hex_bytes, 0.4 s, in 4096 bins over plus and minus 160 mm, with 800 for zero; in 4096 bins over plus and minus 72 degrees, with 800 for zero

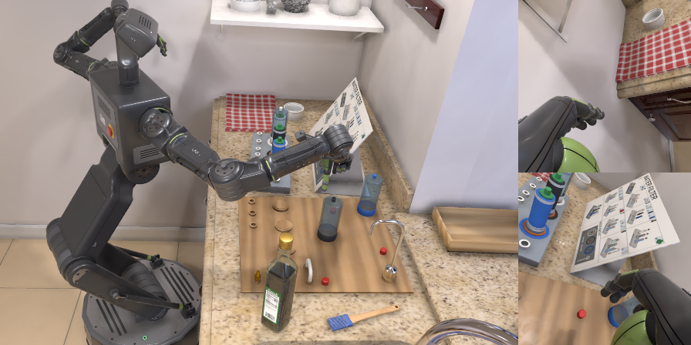R 261 824 1183, -1 100 2, 33 -1 94, 82, tips 15 -2 124, 24 95 126, 6 95 126, -10 40 66, -21 39 59. L -388 771 1906, 1 100 0, -83 0 -55, 96, tips 15 12 123, 21 -106 124, 4 -106 125, -13 -107 122, -28 -104 102. Base. Camera 1022, 4 57 82, 100 -7 0

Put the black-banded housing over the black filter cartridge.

6EF64C8C47FD7FF6C42668008008008008008008008008008008008008008008008037FC800800800800000800800800800800800800800800800800800800800800800800800
